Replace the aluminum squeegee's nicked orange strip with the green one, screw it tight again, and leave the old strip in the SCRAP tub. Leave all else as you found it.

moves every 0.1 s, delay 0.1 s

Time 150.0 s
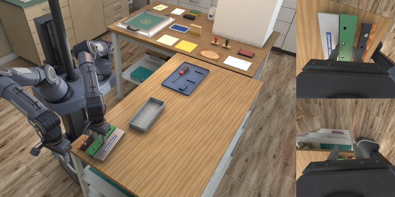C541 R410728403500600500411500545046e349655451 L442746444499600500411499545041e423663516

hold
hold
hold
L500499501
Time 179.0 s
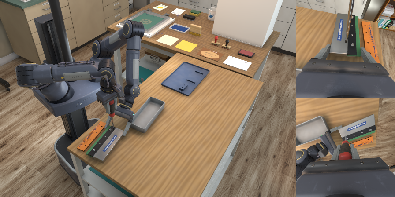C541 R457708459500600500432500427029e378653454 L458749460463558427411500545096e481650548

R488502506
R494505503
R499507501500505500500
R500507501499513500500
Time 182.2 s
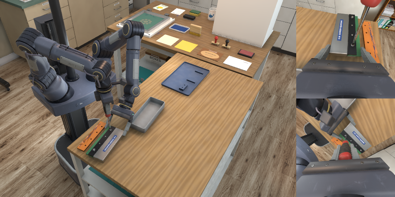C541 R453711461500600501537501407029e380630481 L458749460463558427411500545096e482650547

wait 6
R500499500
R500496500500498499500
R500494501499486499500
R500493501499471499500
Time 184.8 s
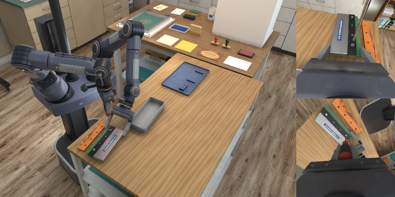C541 R453709460499600499439500579029e375641464 L458749460463558427411499545096e481650548

R500500501500438500500
R499499501500439500500
R499499501500439500500e499514487
R499500501500441500500
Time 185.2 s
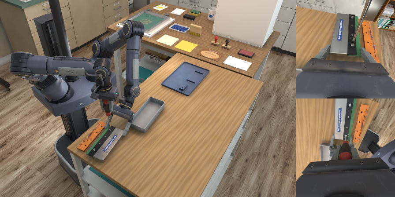C541 R453709460500600499401500514029e375645460 L458749460463558427411499545096e482650548

R500502501500450500500
R500503501500465500500
R500505501500488500500
R499506501500509500500
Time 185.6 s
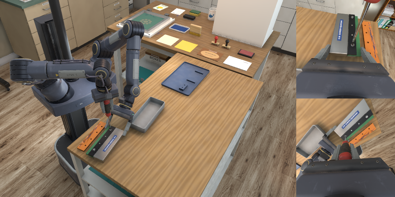C541 R453711460500600499411500455029e374650456 L458749460463558427411499545096e481650548

R500504501500533499500
R500502500499551499500e501491507
R500502500499560500500
R500502500499562500500
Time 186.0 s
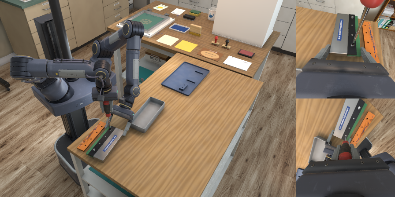C541 R453711460500600499400500503029e375647458 L458749460463558427411500545096e482650548

R500502500499563499500
R500502500499564499500
R500502500499563499500e502492510
R500502500499562500500
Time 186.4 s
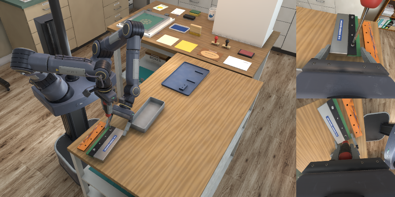C541 R453711461499600500447500585029e376641464 L458749460463558427411500545096e482650548

R500502500499563499500
R500502500499563499500
R500502500499562499500
R500502500499563499500
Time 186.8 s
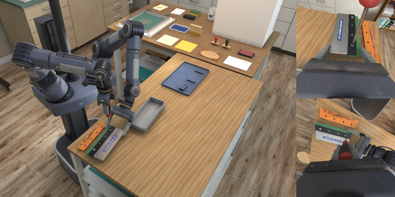C541 R453711461499600500531500595029e377638468 L458749460463558427411500545096e481650548

R500502500499563500500e503494509
R500502500499563500500
R500503500499563499500
R499503500499563499500
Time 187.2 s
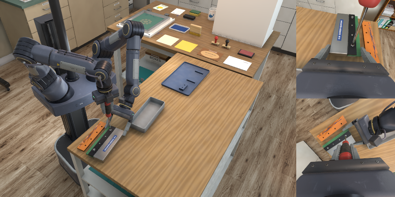C541 R453711461499600501589501546029e378636471 L458749460463558427411500545096e481650548

R500503500499562499500
R500503500499563500500
R500503500499562500500e503496508
R500503500499561499500
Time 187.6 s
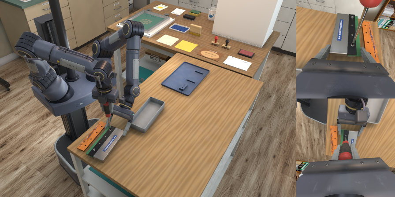C541 R453711461499600501588501452029e379632477 L458749460463558427411500545096e481650548

R499503500499558499500
R500503500499551499500
R500503500499531499500
R500503500500513499500
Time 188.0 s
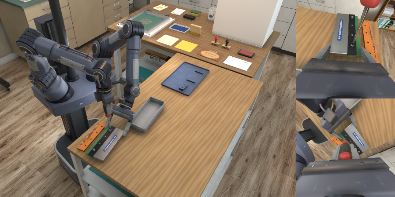C541 R453711461500600501540501408029e380631481 L458749460463558427411500545096e481650548

hold
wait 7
R500499500
R500496500500498500500
R500494501500486500500
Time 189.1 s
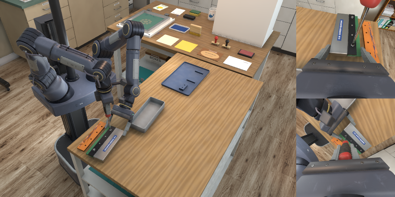C541 R453711460500600501538501407029e380631481 L458749460463558427411500545096e481650548

R499494501500471499500
R499496501500456499500
R499498501500445500500
R499499501500441500500e499508487
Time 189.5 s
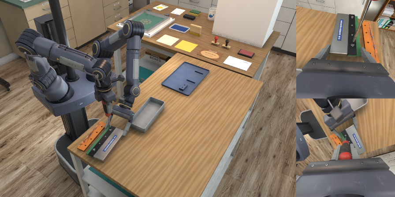C541 R453709460500600501576501435029e379632479 L458749460463558427411500545096e481650548

R499499501500439500500
R499499500500438500500
R500499501500438500500
R499499501500439500500
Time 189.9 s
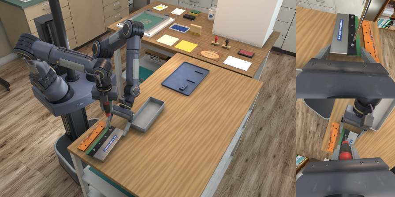C541 R453709460499600501600501506029e378634475 L458749460463558427411499545096e481650548

R499499501499440500500e498507487
R499500501500440500500
R500500501500439500500
R500500501500439500500
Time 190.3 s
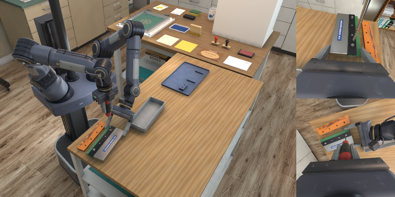C541 R453710460498600500552501586029e377637469 L458749460463558427411500545096e482650548

R499499501500438500500
R499499501500439500500
R499499501500438500500e497511487
R500499501500438500500
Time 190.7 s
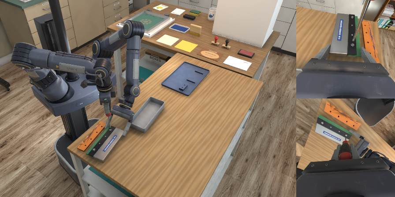C541 R453709460499600499466501594029e375640465 L458749460463558427411499545096e482650548

R500499500500440500500
R500499501500439499500
R499499501500438499500e497513487
R499500501499439500500
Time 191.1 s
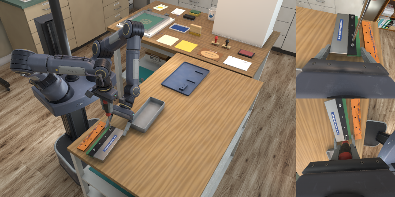C541 R453709460501600499406501535029e374645460 L458749460463558427411499545096e481650548

R500500501500441500500
R500501501500450500500
R500503501500466500500
R499505501500487500500
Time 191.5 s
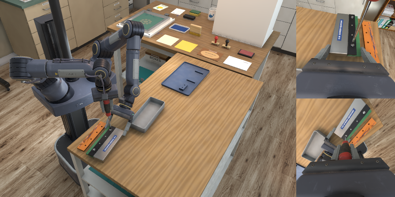C541 R453710460501600500406501467029e374648457 L458749460463558427411500545096e481650548

R499506501500509500500
R499506501500534500500e501497502
R499506501500552500500e502493506
R500506501500561500500e502491509
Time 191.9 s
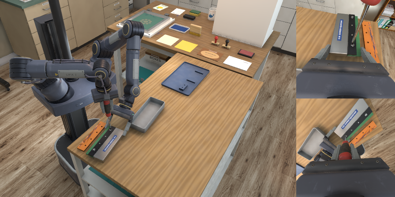C541 R453710460501600499404501472029e374648457 L458749460463558427411500545096e482650548

R500506501500562500500e503491510
R500506501501563499500
R500506500501562499500
R500506501500563499500
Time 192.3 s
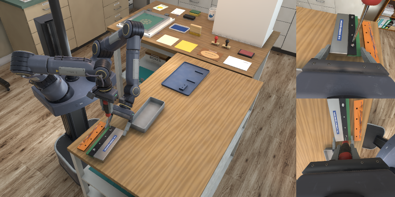C541 R453711460500600498423501563029e375642463 L458749460463558427411500545096e482650548

R500506501500563499500
R500506501500563499500
R500506500500563499500e503494508
R500506500499562499500e502495507
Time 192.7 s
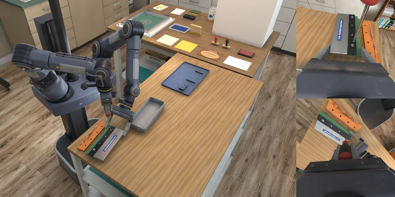C541 R453711460498600499500501600029e377639468 L458749460463558427411500545096e482650548

R500506500499563499500
R500506500499563499500
R500506500499564499500
R500506500499562499500
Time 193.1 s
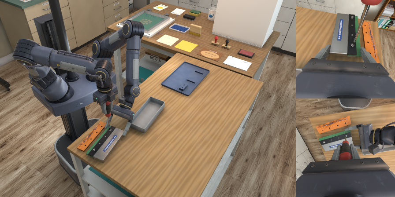C541 R453711461497600501569501572029e378636471 L458749460463558427411500545096e482650548

R500506500499564499500
R500506500499564499500e502495508
R500506499499563499500
R500506499499562499500
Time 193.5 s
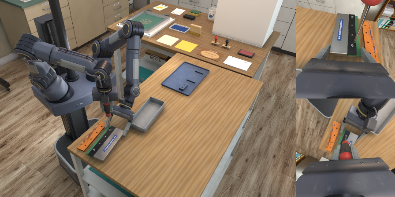C541 R453711461498600502599502483029e379633476 L458749460463558427411500545096e482650548

R500506500499562500500
R500506500498558500500
R500506500499551500500
R499506499499533499500
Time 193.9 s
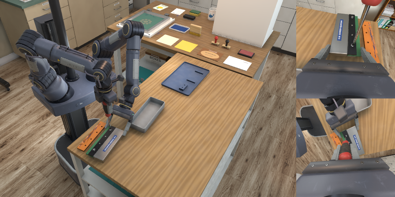C541 R453711461500600502562502422029e380631479 L458749460463558427411500545096e482650547

hold
hold
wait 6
R499503500499501500500
R499500500
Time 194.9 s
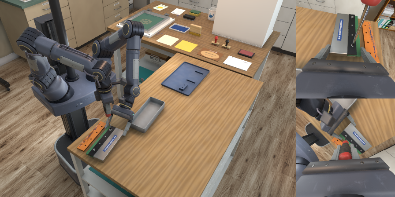C541 R453711461500600502538502407029e380631481 L458749460463558427411500545096e481650548

R499496500499498500500
R499492500499491499500
R500492501499473499500
R499496501499457499500e497505490
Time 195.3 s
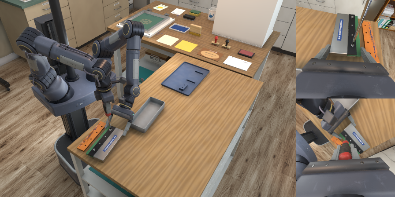C541 R453709460501600501554500416029e379630481 L458749460463558427411500545096e481650548

R499499500499447500500
R500499499500441499500
R501499500500440499500
R501499500500440499500
